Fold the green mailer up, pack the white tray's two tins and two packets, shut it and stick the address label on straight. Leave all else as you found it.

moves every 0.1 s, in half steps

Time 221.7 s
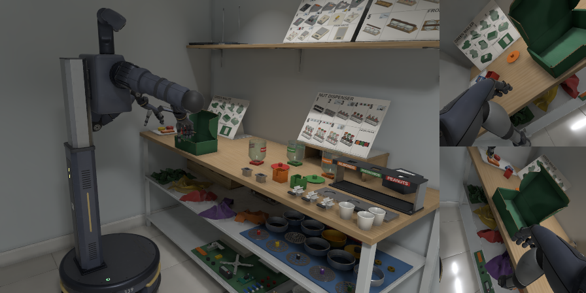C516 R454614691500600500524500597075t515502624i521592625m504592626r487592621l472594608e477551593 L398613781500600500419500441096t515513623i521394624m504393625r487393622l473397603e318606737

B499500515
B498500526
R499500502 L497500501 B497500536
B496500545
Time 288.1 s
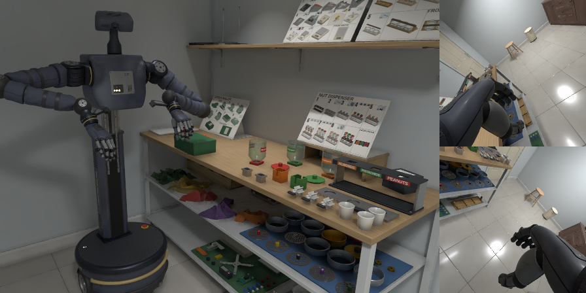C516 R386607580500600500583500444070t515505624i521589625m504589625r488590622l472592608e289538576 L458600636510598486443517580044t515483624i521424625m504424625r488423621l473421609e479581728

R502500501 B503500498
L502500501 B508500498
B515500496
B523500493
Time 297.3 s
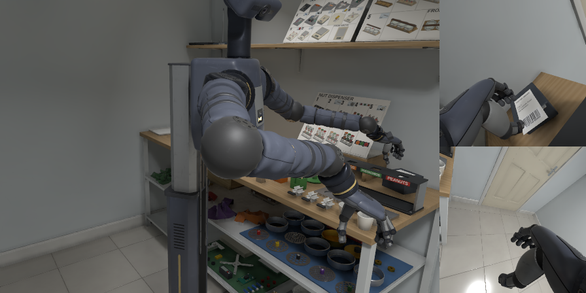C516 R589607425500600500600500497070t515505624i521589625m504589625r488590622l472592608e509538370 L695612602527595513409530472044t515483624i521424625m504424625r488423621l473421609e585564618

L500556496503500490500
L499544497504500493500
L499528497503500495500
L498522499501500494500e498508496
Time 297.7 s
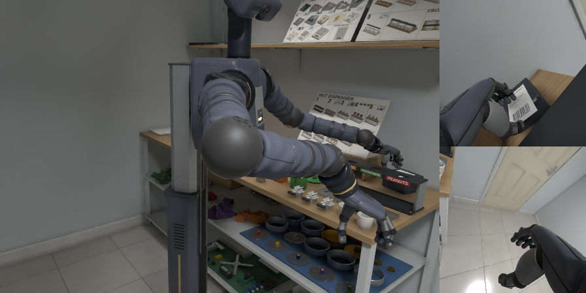C516 R589607425500600500600500497070t515505624i521589625m504589625r488590622l472592608e509538370 L696622601532593515410535473044t515483624i521424625m504424625r488423621l473421609e584570616

L498522499502500492500
L502520501505500491500
L503520502503500490500
L509516505504500489500
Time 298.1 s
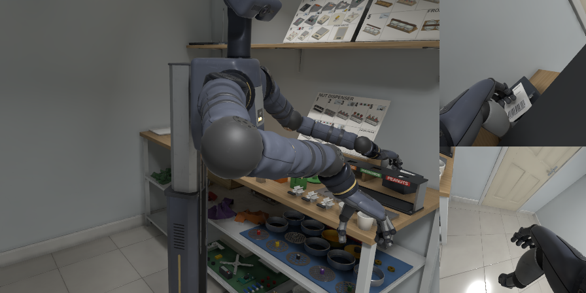C516 R589607425500600500600500497070t515505624i521589625m504589625r488590622l472592608e509538370 L696627602538591517413542474044t515483624i521424625m504424625r488423621l473421609e583573614

L513510505504500489500
L511504504503500490500
L508500502502500492500
L503498502503500495500
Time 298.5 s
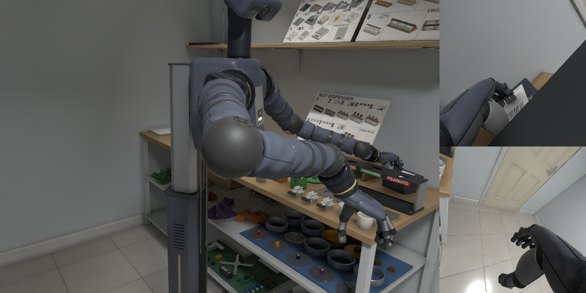C516 R589607425500600500600500497070t515505624i521589625m504589625r488590622l472592608e509538370 L699628602545587520416549475044t515483624i521424625m504424625r488423621l473421609e582576611

hold
L500500500
hold
hold
L502492501501500498500
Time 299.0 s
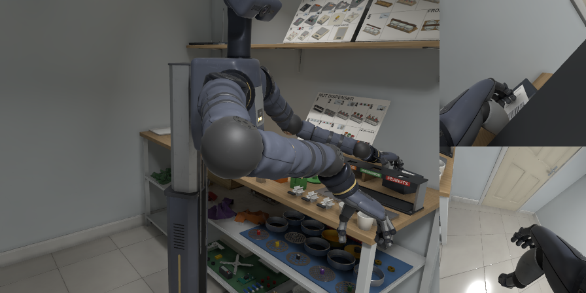C516 R589607425500600500600500497070t515505624i521589625m504589625r488590622l472592608e509538370 L699628603546587520417550476044t515483624i521424625m504424625r488423621l473421609e582576611

L503486502
L503484502502500497500
L504484500
L503488502499500497500
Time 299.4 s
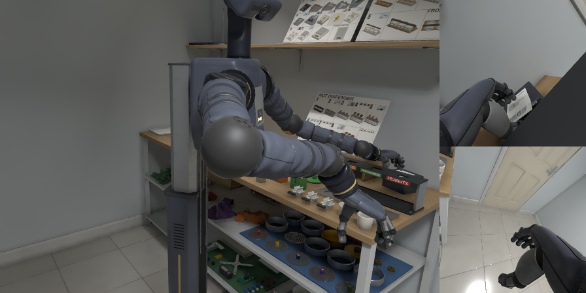C516 R589607425500600500600500497070t515505624i521589625m504589625r488590622l472592608e509538370 L700624603547585521418552476044t515483624i521424625m504424625r488423621l473421609e582576612

L503492502499500497500
L500498500501500498500
L500498500
hold
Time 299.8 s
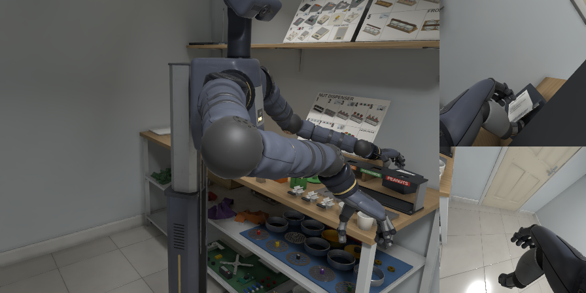C516 R589607425500600500600500497070t515505624i521589625m504589625r488590622l472592608e509538370 L700623603549585521418553476044t515483624i521424625m504424625r488423621l473421609e582576612

hold
hold
L497498501t500496500i500504500m500504500r500504500l500503500
L496498500501500498500t500491500i500509500m500509500r500509500l500508500
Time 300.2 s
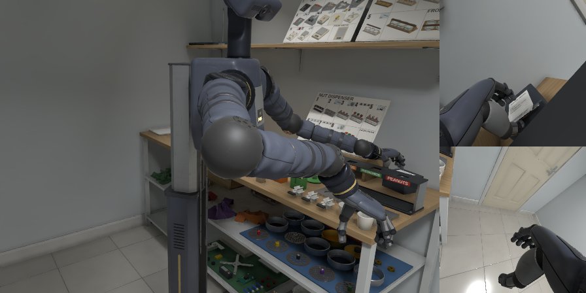C516 R589607425500600500600500497070t515505624i521589625m504589625r488590622l472592608e509538370 L700623603549585521418553476042t515482624i521425625m504425625r488424621l473422609e582576612

L494498499t500497500i500501500m499500500r500506500l500506500
L494498499501500498500t500493499i500503499m500501500r500506500l500506500
L494500499502500497500t500496500i500505500m500506500r500505500l500505500
L492504498t500497500i500504500m500505500l500505500
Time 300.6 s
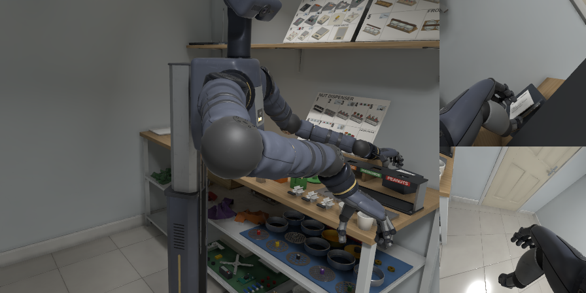C516 R589607425500600500600500497070t515505624i521589625m504589625r488590622l472592608e509538370 L699623603550584522419555477029t515474624i521431625m504429625r488432621l473430609e581576613

L490504497501500498500t500498500i500504500m500505500r500504500l500505500
L492504498t500497500i500505500m500505500r500504500l500505500
L494504499i500504500r500504500l500505500
Lt500497500i500504500m500505500r500504500l500506500
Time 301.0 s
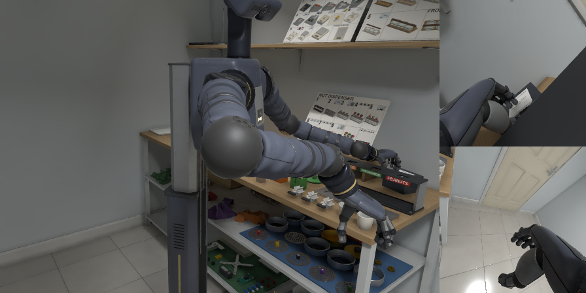C516 R589607425500600500600500497070t515505624i521589625m504589625r488590622l472592608e509538370 L697624602551583523420555477019t515471624i521437625m504437625r488437621l473437609e580577613

Lt500497500i500505500m500505500r500504500l500506500
Lt500497500m500505500r500504500l500506500
Lt500496500i500505500m500505500r500504500l500506500
Lt500496500i500505500m500505500r500504500l500505500
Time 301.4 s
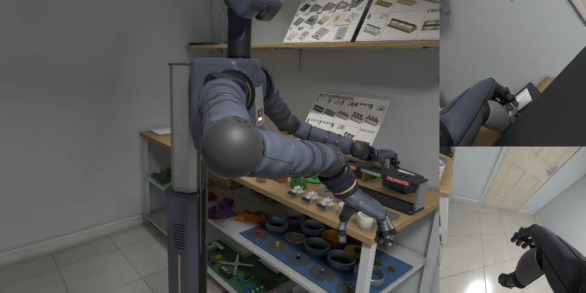C516 R589607425500600500600500497070t515505624i521589625m504589625r488590622l472592608e509538370 L697624602551583523420555477011t516468624i521442625m504443625r488442621l473444610e580577613

Lt499496500i500505500m500505500r500504500
Lt499496500i500505500m500505500r500504500
Lt500496500i500505500m500504500r500504500
Lt500496500
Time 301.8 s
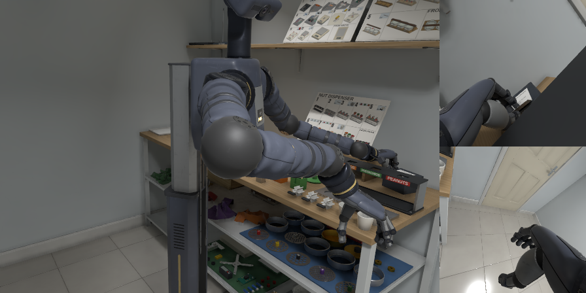C516 R589607425500600500600500497070t515505624i521589625m504589625r488590622l472592608e509538370 L697624602551583523420555477000t515463624i521447626m504449626r488447621l473447610e580577613

Li500502499
L500500500t501495498i500504498m500502499r500505500l500504500
Lt501490496i500506497m500503498
Lt501486495i499509497m500504498
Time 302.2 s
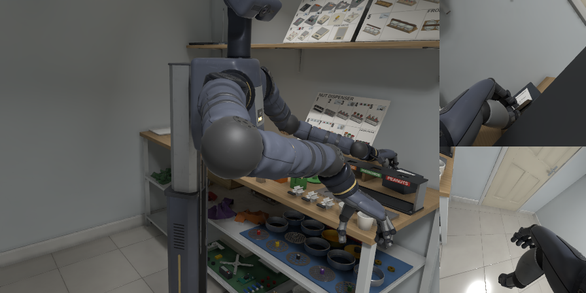C516 R589607425500600500600500497070t515505624i521589625m504589625r488590622l472592608e509538370 L697624603551583523420555477000t515462624i521448625m504449625r488452622l472450610e580577613

L503490499499500497500
L508476502501500494500r500502499
L510468503502500492500i499509496m501504498
L510464503504500489500
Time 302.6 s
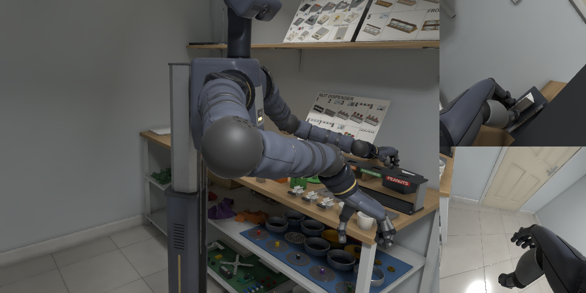C516 R589607425500600500600500497070t515505624i521589625m504589625r488590622l472592608e509538370 L699619603554581524422559477000t515460624i521449626m504450625r488454621l473451610e580576614

L508464502507500488500t501489496
L506466501505500487500e499496506
L502456501506500483500e497494510
L496440500508500479500
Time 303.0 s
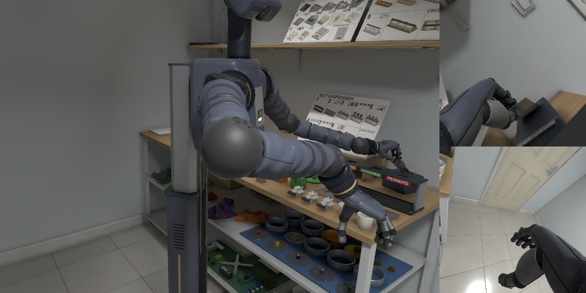C516 R589607425500600500600500497070t515505624i521589625m504589625r488590622l472592608e509538370 L700611604562573527429568480000t515460624i521449625m504449625r488454621l473451610e579576615

L486432496510500480500
L479434492508500484500
L474436489507500485500
L469440486504500489500
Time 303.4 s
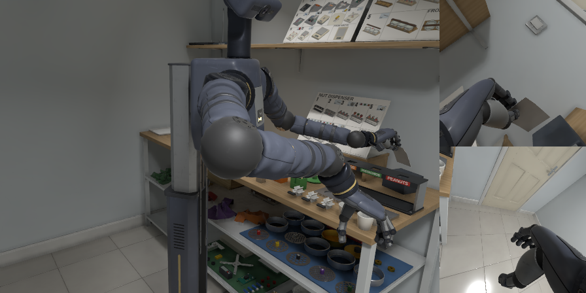C516 R589607425500600500600500497070t515505624i521589625m504589625r488590622l472592608e509538370 L696595602571563531439578485000t515460624i520449625m504449625r488454621l473451610e575573619

L471448487502500492500e487474525
L476462490503500495500
L485478493
L495492497
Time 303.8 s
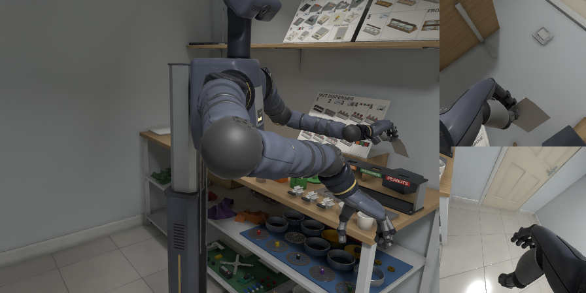C516 R589607425500600500600500497070t515505624i521589625m504589625r488590622l472592608e509538370 L691586600574559533442580486000t515460624i520449625m504449625r488454621l473451610e573569624

hold
hold
L468496472498504499500
L434492442498510496500
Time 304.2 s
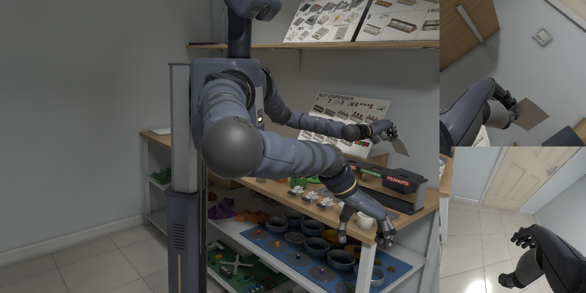C516 R589607425500600500600500497070t515505624i521589625m504589625r488590622l472592608e509538370 L689586597575559531442580487000t515460624i520449625m504449625r488454621l473451610e571568625

L421490429499512497500
L422492428499512497500e479488515
L429494425498512496500
L434496423498514499500
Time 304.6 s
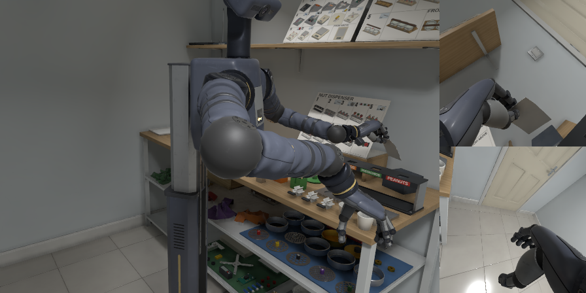C516 R589607425500600500600500497070t515505624i521589625m504589625r488590622l472592608e509538370 L672584581579557524443582491000t515460624i520449625m504449625r488454621l473451610e566567628

L439498419498516499500
L442498414498516496500
L448502413498516496500e497538477
L453502411498516496500e500540472
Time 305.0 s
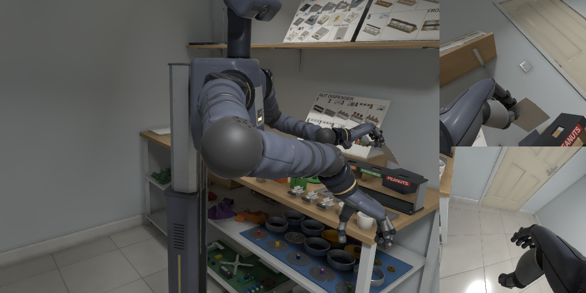C516 R589607425500600500600500497070t515505624i521589625m504589625r488590622l472592608e509538370 L659584562582556513444583496000t515460624i520449625m504449625r488454621l473451610e564573625

L457502409498518496500e499544467
L458504407498518496500e499546462
L455506408498518496500e500548458
L457504409497518498500e499546455
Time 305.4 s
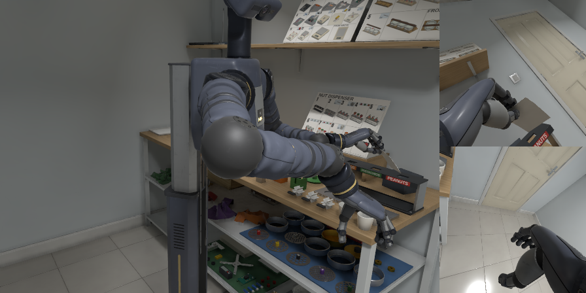C516 R589607425500600500600500497070t515505624i521589625m504589625r488590622l472592608e509538370 L649585541585553502447584502000t515460624i520449625m504449625r488454621l473451610e564584616

L458504407497518498500e501544452
L458504407498518496500e500542449
L458504410498518496500e499540448
L459504413498518496500i500508497m500505497e500536449
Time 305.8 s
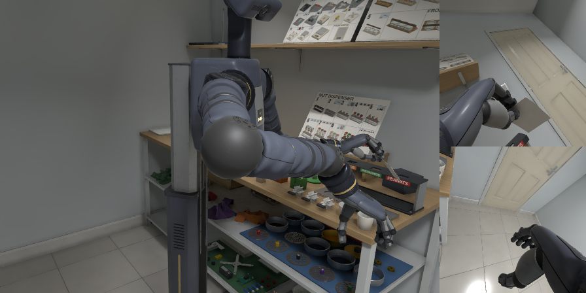C516 R589607425500600500600500497070t515505624i521589625m504589625r488590622l472592608e509538370 L640585520585551489449586507000t515460624i520449625m504449625r488454621l473451610e564594605

L466502428498514496500e501528456
L477502449498510499500e501518468
L488502474
hold
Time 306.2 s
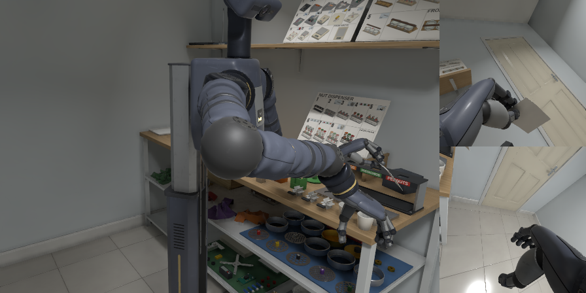C516 R589607425500600500600500497070t515505624i521589625m504589625r488590622l472592608e509538370 L634586508585550483451587510000t515460624i522449625m504450625r488454621l473451610e564598597

hold
hold
L500500500 B500500499
B496500494
